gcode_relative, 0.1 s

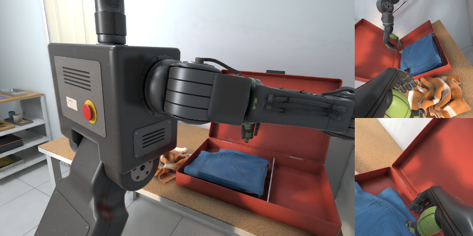R 536 -145 153, 0 0 -100, 82 57 0, 20, tips 15 30 124, 21 64 125, 4 65 125, -12 65 121, -28 67 109. L 314 149 193, 1 0 -100, -53 85 -1, 50, tips 15 -15 124, 21 -79 125, 4 -80 126, -13 -80 121, -28 -82 109. Base. Camera -256 -432 501, 73 61 -33, 65 -76 4

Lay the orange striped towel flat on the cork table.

T1 G91 G1 X0.4 Y-1.5 Z-0.4 A0.0 B0.0 C0.0 S19.8
T2 G91 G1 X0.4 Y-1.4 Z0.1 A0.0 B0.0 C0.0 S49.9
M100 (base) -1.2 3.3 0.0
